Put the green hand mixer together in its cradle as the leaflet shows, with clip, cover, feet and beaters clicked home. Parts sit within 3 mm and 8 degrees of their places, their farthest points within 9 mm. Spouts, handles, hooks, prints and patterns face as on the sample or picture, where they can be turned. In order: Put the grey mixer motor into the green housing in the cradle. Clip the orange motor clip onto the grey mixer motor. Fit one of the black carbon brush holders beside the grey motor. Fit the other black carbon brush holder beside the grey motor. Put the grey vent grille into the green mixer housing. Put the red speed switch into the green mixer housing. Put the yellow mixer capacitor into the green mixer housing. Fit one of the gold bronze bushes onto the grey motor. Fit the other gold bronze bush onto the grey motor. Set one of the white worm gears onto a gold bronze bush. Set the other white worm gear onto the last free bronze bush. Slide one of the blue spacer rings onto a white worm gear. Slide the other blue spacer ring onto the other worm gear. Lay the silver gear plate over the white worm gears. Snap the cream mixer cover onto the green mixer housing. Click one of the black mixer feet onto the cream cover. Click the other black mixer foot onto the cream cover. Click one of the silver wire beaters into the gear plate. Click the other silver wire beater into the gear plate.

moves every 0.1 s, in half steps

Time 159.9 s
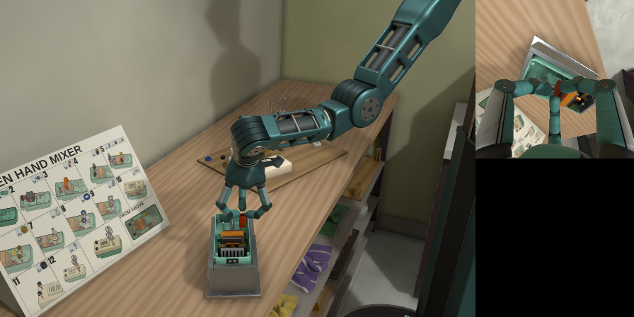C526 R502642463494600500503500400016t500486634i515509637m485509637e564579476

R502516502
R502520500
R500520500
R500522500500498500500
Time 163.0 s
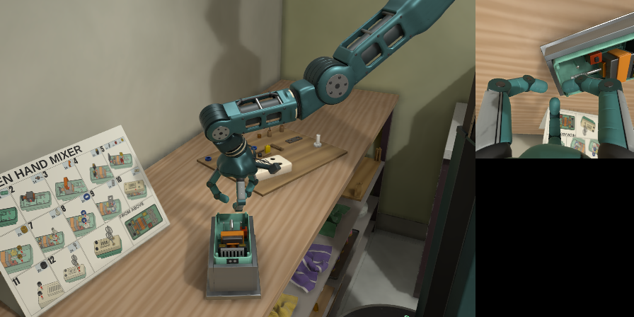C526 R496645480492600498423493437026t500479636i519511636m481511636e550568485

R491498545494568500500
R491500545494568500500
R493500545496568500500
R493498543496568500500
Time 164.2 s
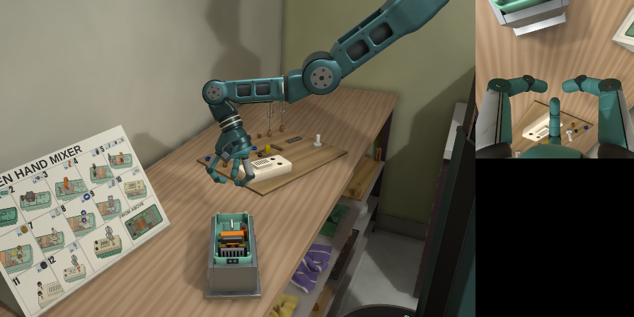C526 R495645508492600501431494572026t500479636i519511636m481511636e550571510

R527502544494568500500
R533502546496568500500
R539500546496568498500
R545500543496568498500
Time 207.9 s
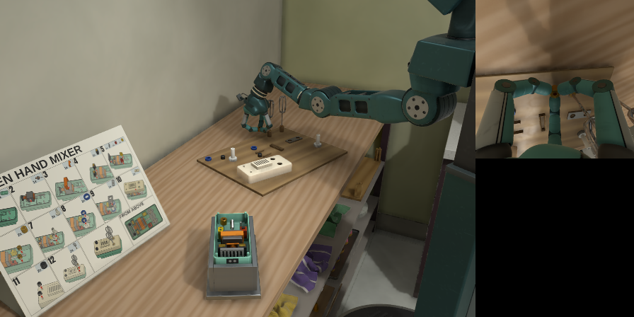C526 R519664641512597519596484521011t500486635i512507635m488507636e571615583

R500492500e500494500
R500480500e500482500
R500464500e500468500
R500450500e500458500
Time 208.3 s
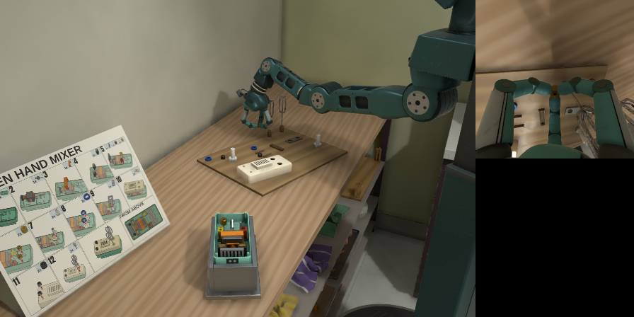C526 R519659641512597519596484521011t500486635i512507635m488507636e570612583

R500452498e500460500
R500462500e502462498
R500466500e502462500
R500462500e502460500
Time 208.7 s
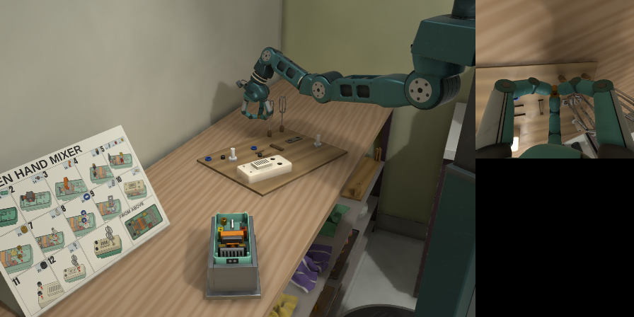C526 R519651641512597519596484521011t500486635i512507635m488507636e570603584

R500458500e500460500
R500462500e500464500
R500468500e502468500
R500468500e502468500
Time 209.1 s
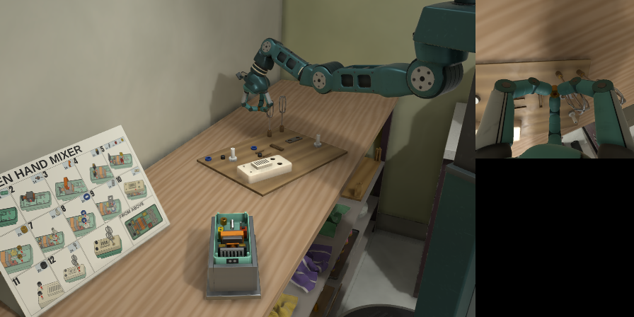C526 R519642641512597519596484521011t500486635i512507635m488507636e570596584

R500468500e502468500
R500466500e502466500
R500466500e502466500
R500470500e502468500
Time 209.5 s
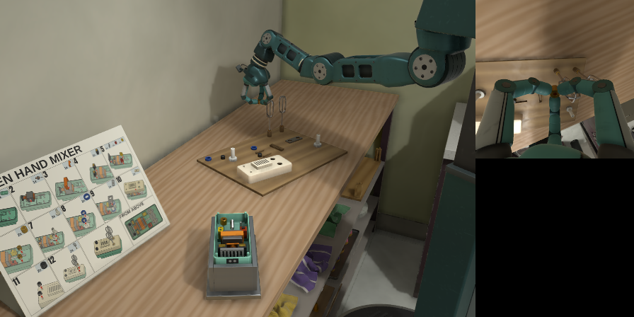C526 R519636641512597519596484521011t500486635i512507635m488507636e570589584

R500480500e502474498
Re502484498
Ri495496497m505496497
hold
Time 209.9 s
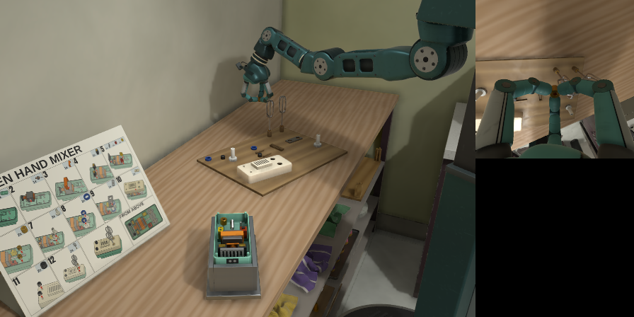C526 R519634641512597519596484521011t500486635i512507635m488507636e570585583

hold
R500498500i495496497m505496496
R500494500i495496497m505496496
R500488500i495496497m505496496
R500482496i495496497m505496496
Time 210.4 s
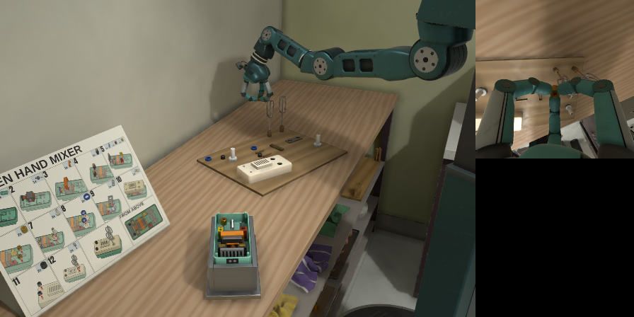C526 R519633641512597519596484521011t500486635i512507636m488507636e570584583

R495478492i495496497m505496496
R482480469498496500500i495496497m505496496
R464482436496492502500i496496497m505496496
R452490409496488502500i496496497m505496496
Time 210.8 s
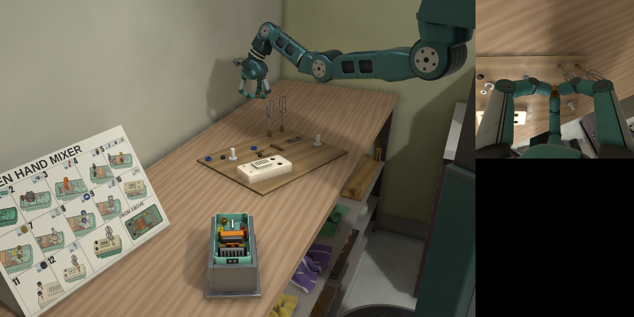C526 R516629635511598518596485524011t500486635i512507636m488507636e568587581

R453494399498488500500i496496497m505496496
R463496392498488500500i496496497m505496496
R471498392496488500500i496496497m505496496
R477498391496488500500i496496497m505495496
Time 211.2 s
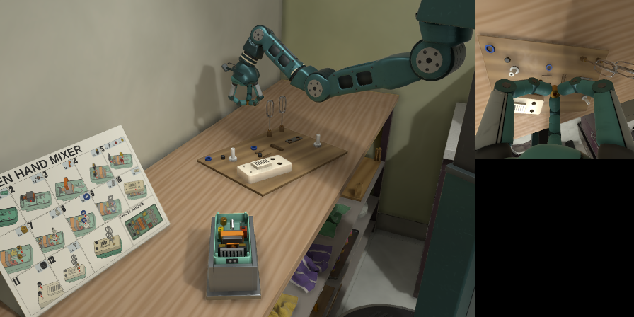C526 R508628616509598518594486532011t500486635i512507636m488507636e564599570

R481498391496488498500t500504497i496496497m505495496
R483500389496486498500i496496497m505495496
R485502389496486500500i496496497m505495496
R485502389498486500500i496496497m505495496
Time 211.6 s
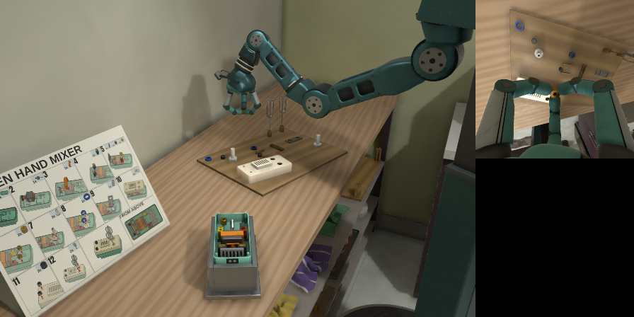C526 R503628590507598516590487542011t500486635i512507636m488507636e561607559

R483502391498486500500i496496497m505495496
R481502391496486500500i496496497m505495496
R479504391496486500500i496496497m505495496
R479504391496484500500i496496497m505495496
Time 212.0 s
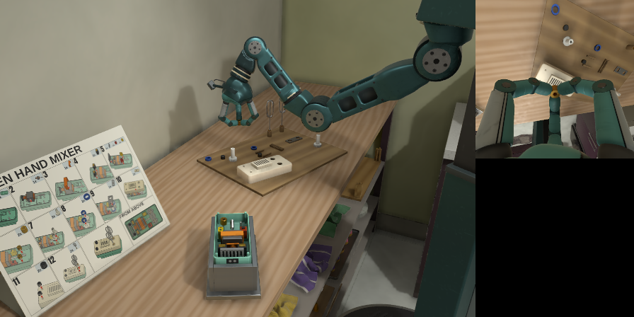C526 R500629567505599515585488551011t500486635i512507636m488507636e558612547

R483506389496484500500i496496497m505495496
R487506389496484500500i496495497m505495496
R493506390498484500500i496495497m505495496
R499506390498484500500i496495497m505495496
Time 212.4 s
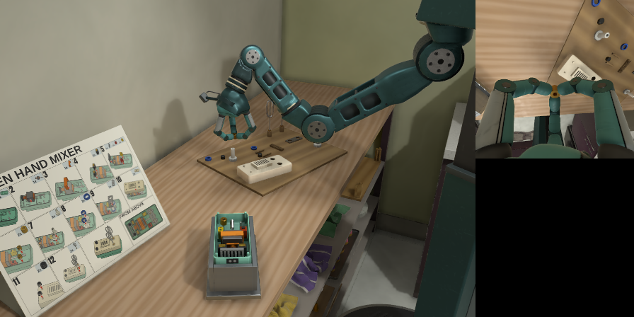C526 R497630547503599514579489560011t500486635i512507636m488507636e556616535

R503508390496484500500i496495497m505495496
R507510389496484502500i496495497m505495496
R509510389496484502500i496495497m505495496
R509510389498484500500i496495497m505495496
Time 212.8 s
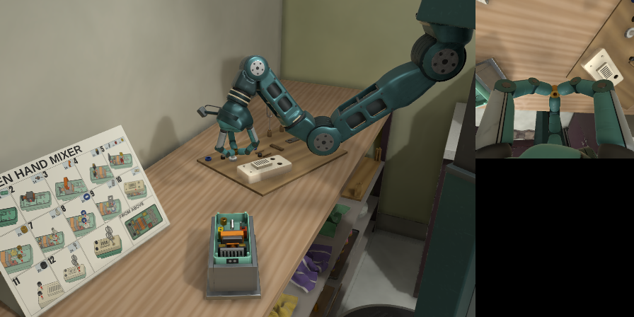C526 R498632520500599513571491570011t500486635i512507636m488507636e557619523

R507510389498484500500i496495497m505495496
R505512389496482502500i496495497m505495496
R503514390496482502500i496495497m505495496
R503516390496484502500i496495497m505495496
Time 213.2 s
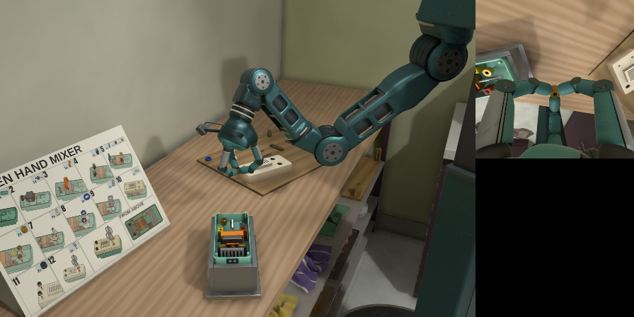C526 R499634497498599511562493578011t500486635i512507636m488507636e559621511

R503516390498484502500i496495497m505495496
R505520391498484502500i496495497m505495496
R507522393498482502500i496495497m505495496
R508528413498486502500i496495497m505495496
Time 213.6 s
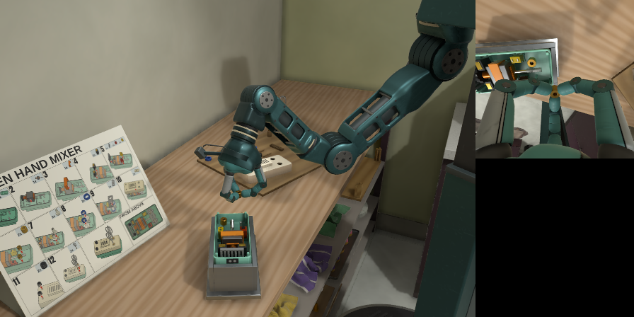C526 R500639474496599510552494585011t500486635i512507636m488507636e561621499

R505532452i496495497m505495496
R503534484498498500500i496495497m505495496
R500530498i496495497m505495496
R500522500i496495497m505495496
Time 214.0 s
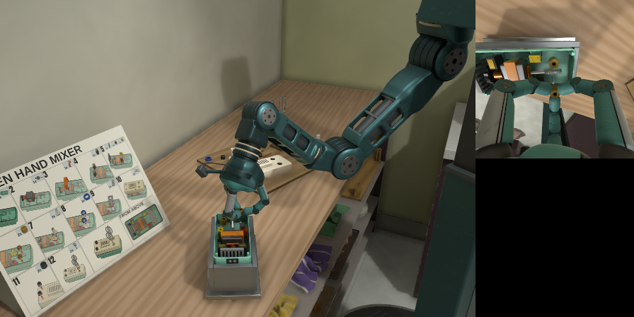C526 R500645468495599509549495587011t500486635i512507636m488507636e564623497

Ri496495497m505495496
Ri496495497m505495496
Ri496495498m505495496
Ri496495498m505495496
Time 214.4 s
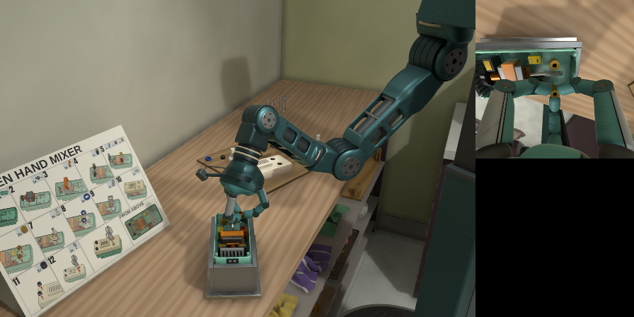C526 R500647467495599509549495587011t500486635i512507636m488507636e565623497

Ri496495497m505495496
R500500502i496495497m505495496
R500508500i496495497m505495496
R502514500i496495497m505495496
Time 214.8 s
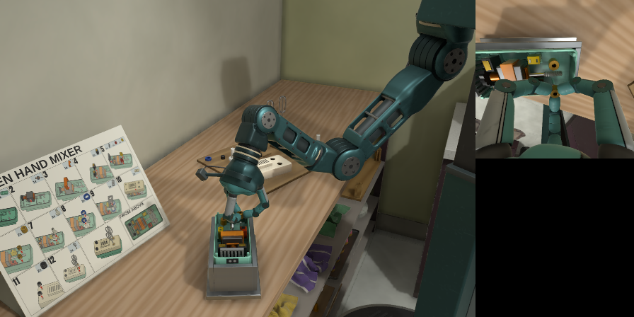C526 R500647468495599509549495587011t500486635i512507636m488507636e565623497

R502518500i496495497m505495496
R500518500i496495497m505495496
R500512500i496495497m505495496
Ri496495497m505495496
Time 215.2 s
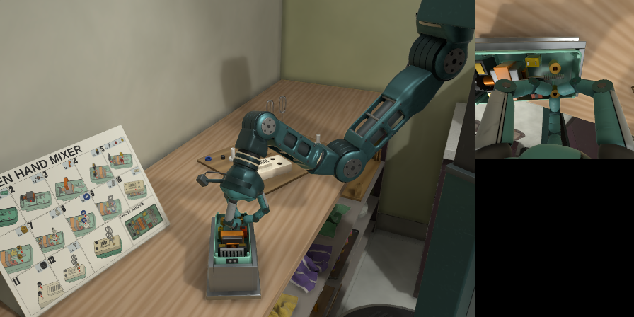C526 R500650468495599509549495587011t500486635i512507636m488507636e566625498

Ri496495497m505495496
Ri496495497m505495496
Rt500503498i497496498m504496497
Rt500501499i499499499m501499499
Rt500499500i501500500m499500500
Rt500498500m499501500
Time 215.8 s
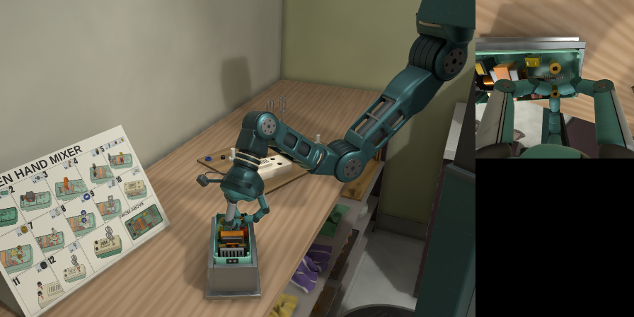C526 R500650468495599509549495587012t500486635i513507636m488507636e566625498

Rt500498500i501501500m498501500
Rt500498500i502501500m498501500
Rm498501500
hold
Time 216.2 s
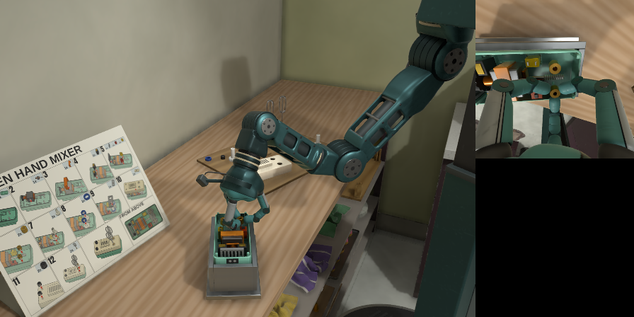C526 R500650468495599509549495587016t500483635i515508636m487508636e566625498

Rm498501501
R502500500m497502501
hold
hold
hold
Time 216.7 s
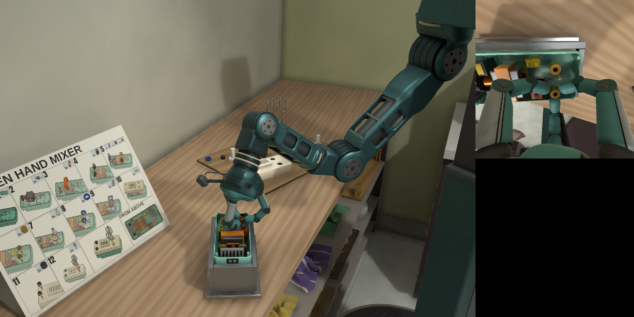C526 R500650468495599509549495587017t500483635i515509636m486508635e566625498

R500492500
R500486500m497502502
R500478502m498501501
R501476512t500497501i503502500m498501500
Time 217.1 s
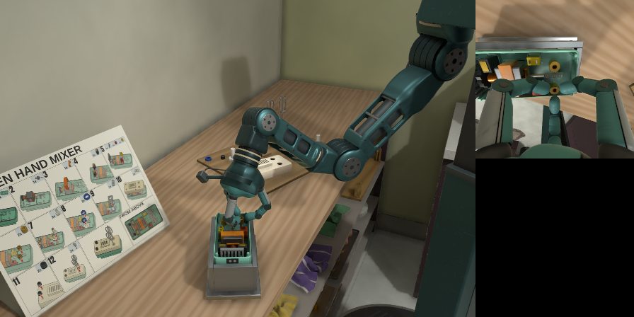C526 R500648468495599509549495587019t500483635i515509636m483510637e565624498

R499476546500506500500t500496501
R499480584498514498500
R503484606496518498500
R505486610496518500500
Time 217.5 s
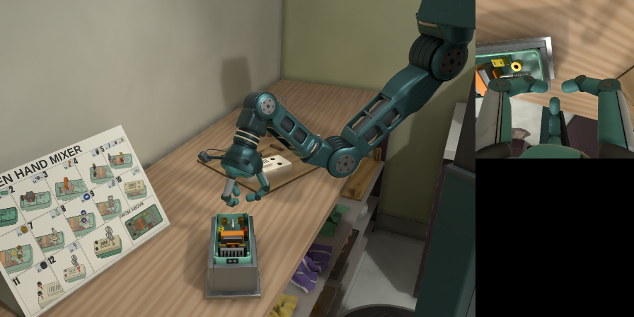C526 R501643485496600507557497582025t500479636i518510636m482510636e564625505

R505488610498518500500
R503492608498518498500
R499494608498518498500
R495496609498518500500
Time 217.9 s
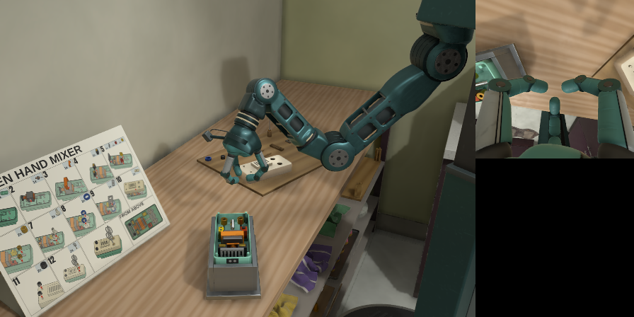C526 R501642505497600505566498575025t500479636i518510636m482510636e565627517

R493498611498518500500
R491498611498518498500
R489500609498518498500
R489502609498518500500
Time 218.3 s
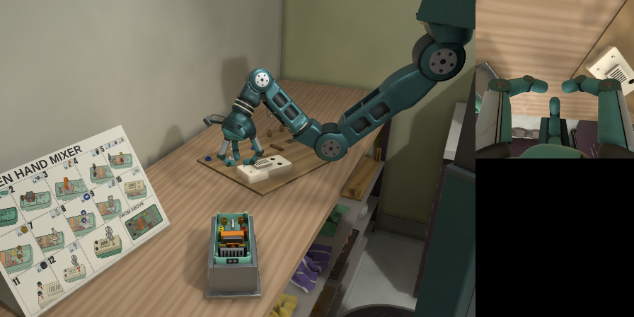C526 R499642530498600503576499565025t500479636i518510636m482510636e564626529

R487504609500518500500
R487504609500518500500
R485508607498516500500
R483508607498514500500
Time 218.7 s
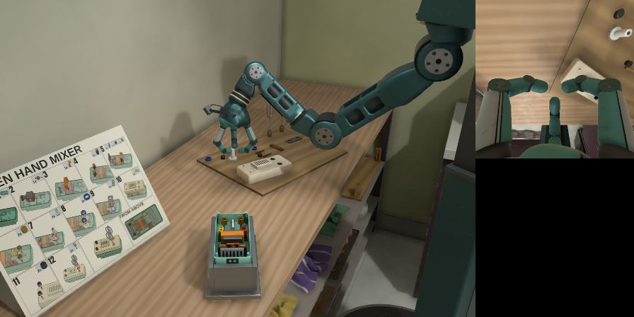C526 R496643553499600502584500555025t500479636i518510636m482510636e563622540

R483510607498514500500
R485510607498514500500
R489512607500514500500
R491512607500514500500
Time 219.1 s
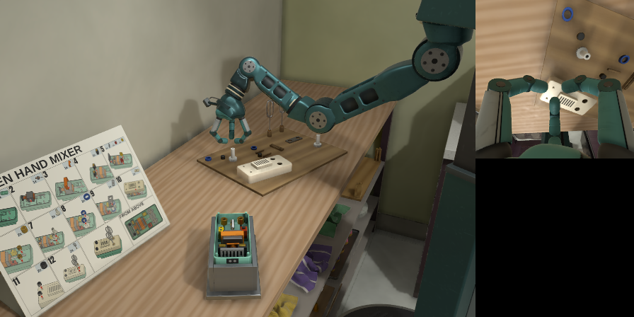C526 R493645575500600501589500546025t500479636i518510636m482510636e562615552

R499516606500514500500
R504518600500512500500
R506526566500508500500
R504532528
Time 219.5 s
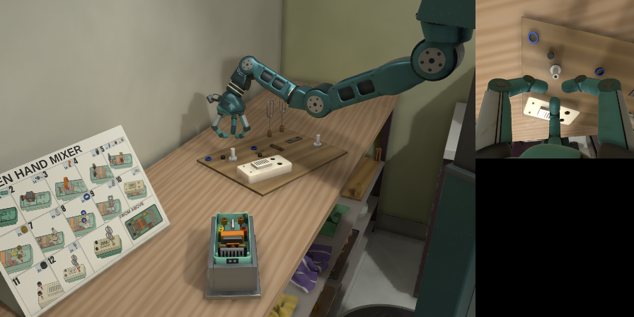C526 R494650593500600500592500539025t500479636i518511636m482510636e562607562

R500534504
R500526498
R500516498
hold
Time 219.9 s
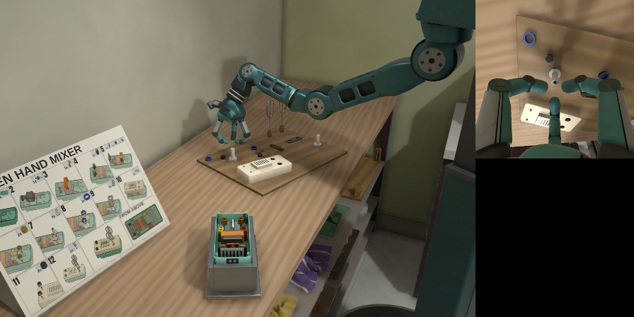C526 R494655593500600500592500539025t500479636i518511636m482510636e563608562

hold
hold
R500510500
R502524500
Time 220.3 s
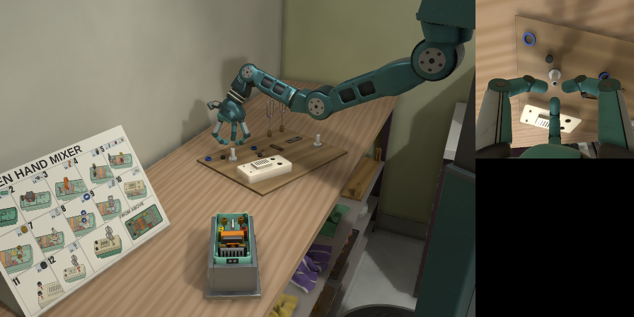C526 R494656593500600500592500539025t500479636i518511636m482510636e563608562

R502534500
R500534500
R500534500
R500534498
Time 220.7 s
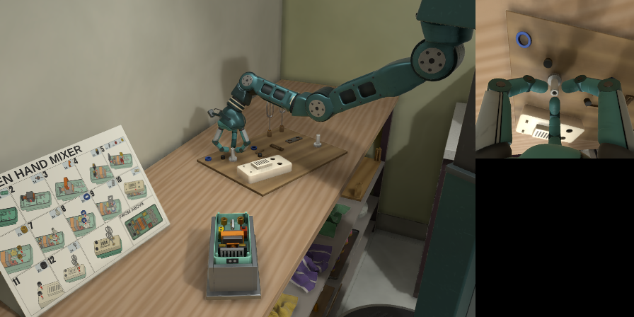C526 R494662593500600500592500539025t500479636i518511636m482510636e564609561

R500532498
R500526500
R500516500
hold
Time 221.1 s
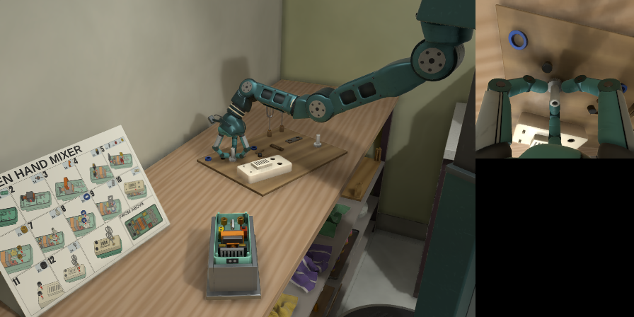C526 R494668592500600500592500539025t500479636i518511636m482510636e564610561

R500500500
Rt500504500i498499500m502499500
Rt500506500i496498500m504498500
hold
Rt500504500i496498500m504498500
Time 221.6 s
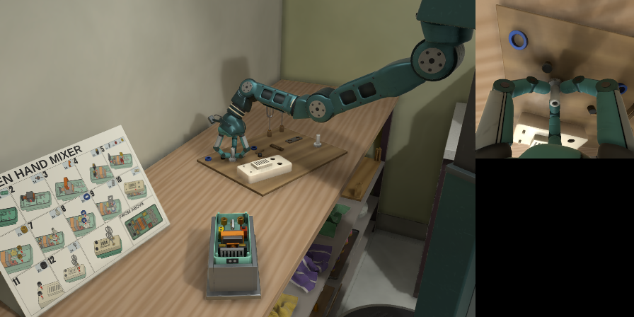C526 R494668593500600500592500539017t500484636i515509636m485509636e564610561

Rt500504500i496498500m504498500
Rt500504500i496498500m504498500
Rt500504500i496497500m504497500
Rt500503497i494497496m506497496
